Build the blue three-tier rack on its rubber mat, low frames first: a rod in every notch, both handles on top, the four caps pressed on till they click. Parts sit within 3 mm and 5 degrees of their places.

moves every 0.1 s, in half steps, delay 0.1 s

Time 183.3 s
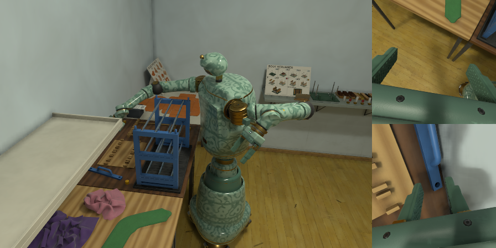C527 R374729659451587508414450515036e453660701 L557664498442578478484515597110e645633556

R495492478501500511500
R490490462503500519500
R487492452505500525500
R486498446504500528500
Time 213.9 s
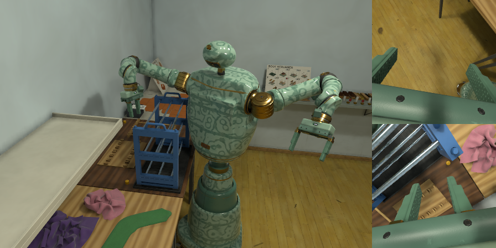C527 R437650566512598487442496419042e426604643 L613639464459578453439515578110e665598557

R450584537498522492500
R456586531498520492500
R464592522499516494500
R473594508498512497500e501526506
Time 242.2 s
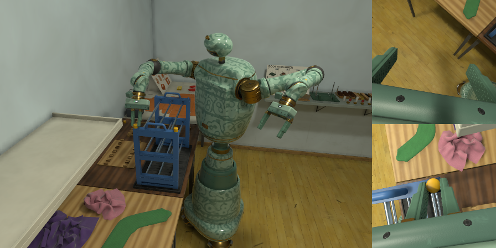C527 R441655550493587452401500515020e454609648 L589639507450578463458515589110e661598585

R502494499
R502490499
hold
hold
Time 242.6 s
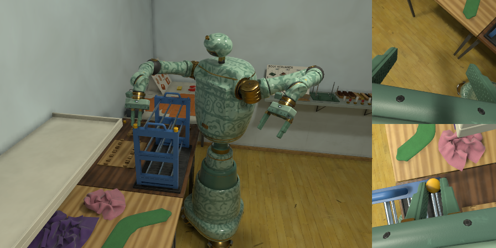C527 R441654550493588452401500515020e454609648 L589639507450578463458515589110e661598585

hold
hold
hold
hold
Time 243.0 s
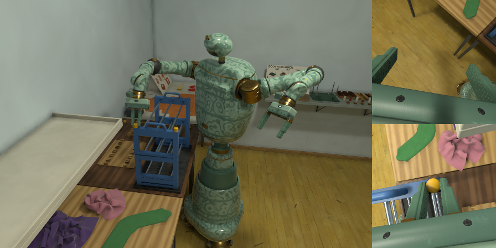C527 R441654550493588452401500515020e454609648 L589639507450578463458515589110e661598585

hold
hold
hold
R501502502
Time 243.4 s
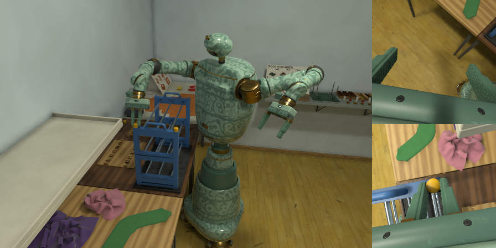C527 R441654550493588452401500515020e454609648 L589639507450578463458515589110e661598585

R501508502
hold
R501502502
hold
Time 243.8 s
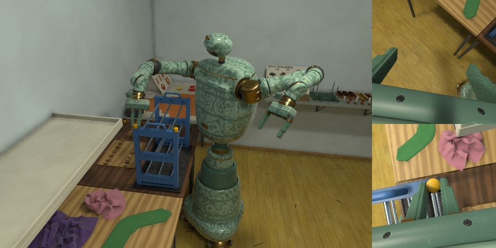C527 R441655550493587452401500515020e454609648 L589639507450578463458515589110e661598585

hold
hold
R500502500502500499522
hold
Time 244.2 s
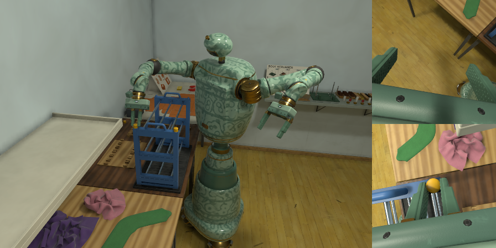C527 R441655550493587452401500515020e454609648 L589639507450578463458515589110e661598585

hold
hold
R502492503
R501482506
R499468514
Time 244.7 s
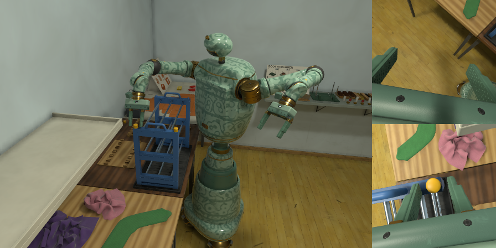C527 R441655550493588453401501515042e454609648 L589639507450578463458515589110e661598585

R495456523501498502500
R486456537504496503500
R477466554506494503500
R467490569507492505500
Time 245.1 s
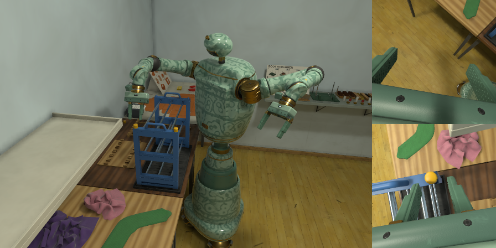C527 R439647555493588453401499514042e453604652 L589639507450578463458515589110e661598585

R457514583510490506500
R450530592513488507500
R449538594513488507500
R452542595513488507500
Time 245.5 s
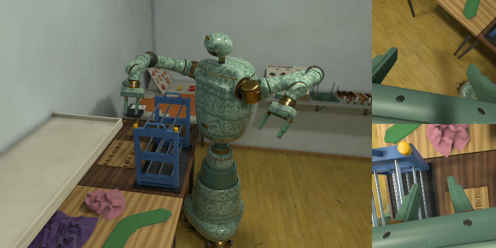C527 R430649574492591460400493505042e445603669 L589639507450578463458515589110e661598585

R451544598513488507500
R453542597512488505500
R453542597512488505500
R457542595512488505500
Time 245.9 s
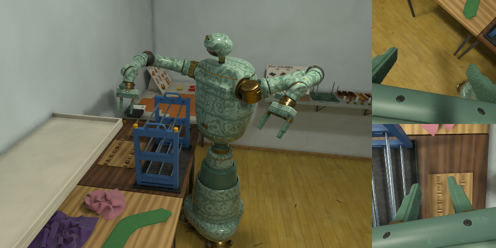C527 R420657592491593466401489497042e442606681 L589639507450578463458515589110e661598585

R458544597515488506500
R459546596515488506500
R461546595512488505500
R464550596511488503500
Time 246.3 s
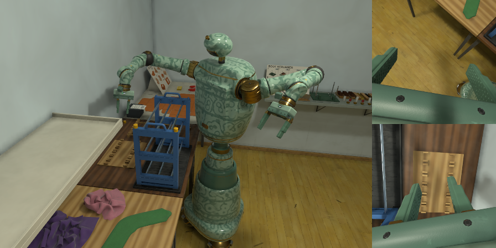C527 R411667612489596474402485487042e440609695 L589639507450578463458515589110e661598585

R466550595514488504500
R468550595514488504500
R469552597512488505500
R470552594512488505500
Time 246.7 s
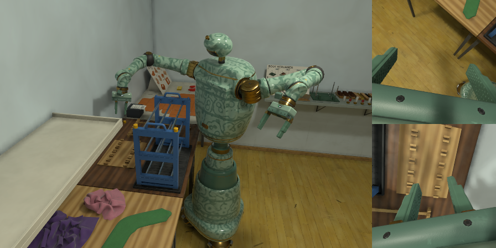C527 R403678633488597481404484476042e441613707 L589639507450578463458515589110e661598585

R474552597513488502500e511512544
R475552596513488502500
R475552596513488502500
R478552597513488502500
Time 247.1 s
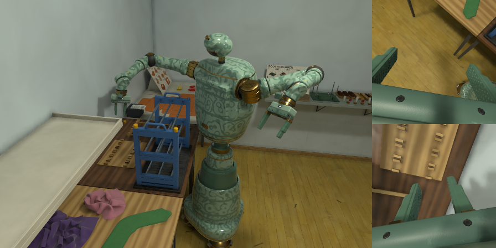C527 R397689654487598488407484466042e444617718 L589639507450578463458515589110e661598585

R479552598511486503500
R482552599511488503500
R485552600513488502500
R485550600513488502500
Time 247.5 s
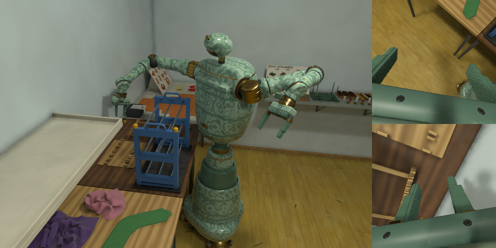C527 R393701675486599495411485456042e447621726 L589639507450578463458515589110e661598585

R485546600513488502500
R487548601513488502500
R489548600513488502500
R490548602513486502500
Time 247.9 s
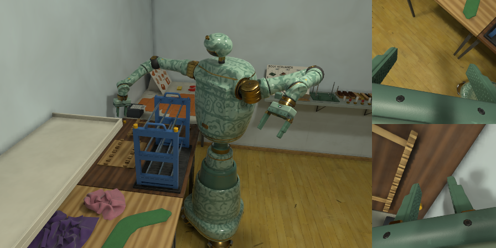C527 R389712696485599503416489447042e450625732 L589639507450578463458515589110e661598585

R490548602513488502500e512526518
R492550601513488499500e511528512
R493550600513488499500e505524504
R495546590512488500500
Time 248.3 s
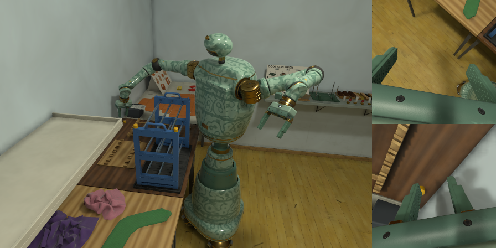C527 R387722718484598511422494438042e453631736 L589639507450578463458515589110e661598585

R496544575510492501500
R495536553507494501500
R496528534
R499516514
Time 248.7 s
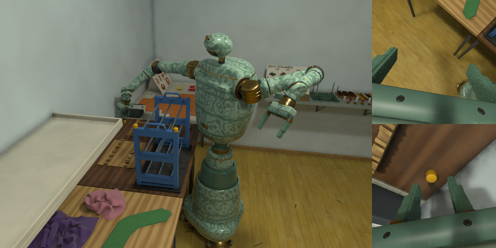C527 R386732734483597517426499433042e452635735 L589639507450578463458515589110e661598585

R501506506
hold
R500500500
hold
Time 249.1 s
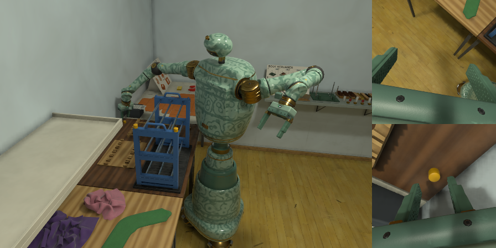C527 R386734737483597517426499432042e452637734 L589639507450578463458515589110e661598585

R500504500500498500500
R500508500
R498518501
R495528503502500499500
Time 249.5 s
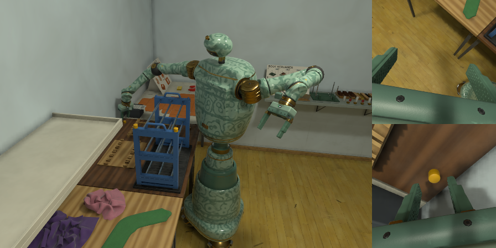C527 R386736737483597517427499432042e452637734 L589639507450578463458515589110e661598585

R495534507
R494534506
R496530505
R497520504
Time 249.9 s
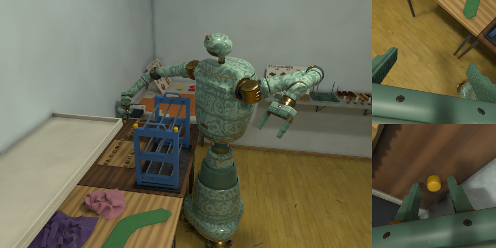C527 R384743738483597518427500432042e450643728 L589639507450578463458515589110e661598585

R497510504
hold
R500502500
hold
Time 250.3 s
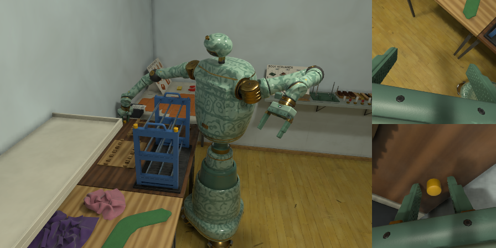C527 R384745738483597518427500432042e450647726 L589639507450578463458515589110e661598585

hold
R501498502500500500460
R501498502500500500460
R500498500500500500472
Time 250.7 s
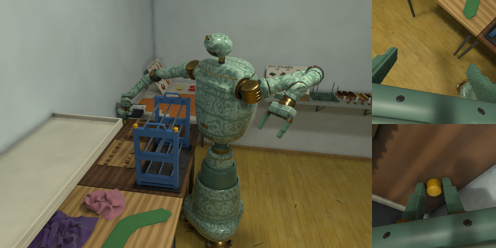C527 R384745738483597518427500432021e450647726 L589639507450578463458515589110e661598585

hold
R500494500
R500482500
R503464496500502500500
R509446491500504500500
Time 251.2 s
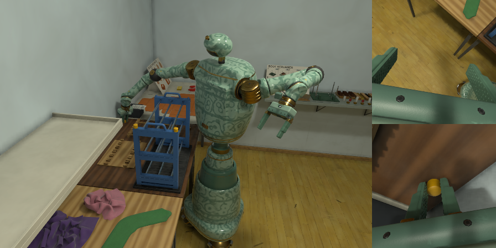C527 R384743738483597518427500432021e450645727 L589639507450578463458515589110e661598585

R515430482498508501500
R526420472497514499500
R535418460496520497500
R543418449496524497500
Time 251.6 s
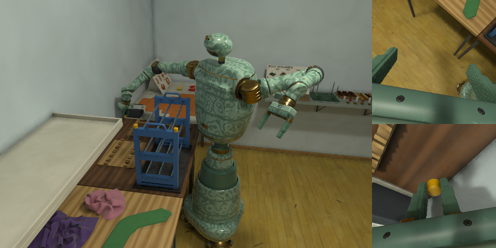C527 R387730734484597518423499436021e453634737 L589639507450578463458515589110e661598585

R547422444496528497500
R550424442496528497500
R550424442498528497500
R551424440498530497500
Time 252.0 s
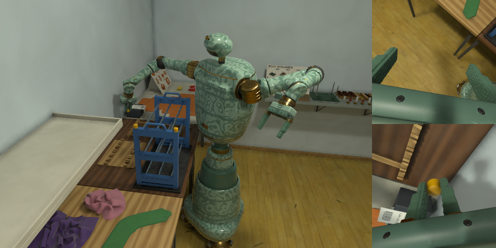C527 R398711722488598518411498454021e462627747 L589639507450578463458515589110e661598585

R551426440498530497500
R551426440498530497500
R553428439498530497500
R555430438498530497500
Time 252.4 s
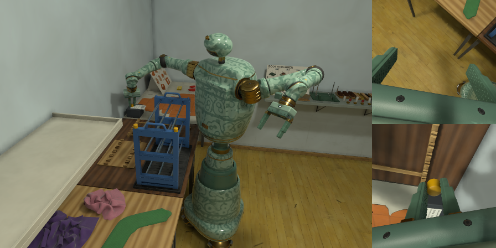C527 R408697710493598518404498472021e463626749 L589639507450578463458515589110e661598585

R555430435501532497500
R555430435501532497500
R555432435500532496500
R557434434500532496500e473474472
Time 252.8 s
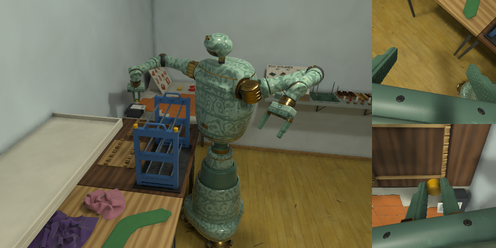C527 R420682697497598519400498495021e461624747 L589639507450578463458515589110e661598585

R557434434501532497500e473468467 Le500496500
R557432434501532497500e472466463
R557432434501530497500
R555430435501530497500
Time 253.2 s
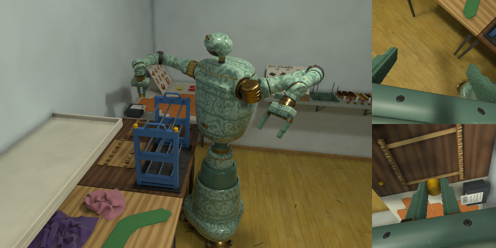C527 R432668683503598518402500518021e456618740 L589639507450578463458515589110e661598585

R557432434503532496500
R557438434503532496500
R556444432503532496500
R556456432503532496500
